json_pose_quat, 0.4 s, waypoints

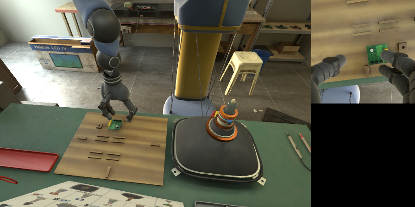R 775 -424 106, 6 -2 -100, -20 -98 1, 62, tips 0 -43 177, 15 42 178, -15 42 178. Base. Camera 1207 -216 625, -71 -9 -70, -11 99 -1
{"arm": {"position": [0.775, -0.424, 0.106], "rotation": [0.006, 0.995, -0.098, 0.032], "gripper": 0.062, "thumb": [0.000, -0.043, 0.177], "index": [0.015, 0.042, 0.178], "middle": [-0.015, 0.042, 0.178]}, "base": [0.000, 0.000, 0.000]}

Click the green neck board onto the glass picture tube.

{"arm": {"position": [0.762, -0.463, 0.073], "rotation": [0.007, 1.000, -0.007, -0.004], "index": [0.015, 0.041, 0.178], "middle": [-0.015, 0.041, 0.177]}}
